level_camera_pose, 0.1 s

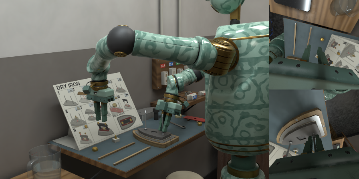R 110 464 1353, -30 92 -26, 64 -1 -77, 12. L -142 373 1242, 1 100 0, -76 1 65, 24. Base. Camera 525, -1 21 98, 100 3 0
R528616588470592474564499423012 L464593560501600500424501565024 B500500500

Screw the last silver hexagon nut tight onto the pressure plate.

R527616588470592474564499423008 L464593560501600500424500565024
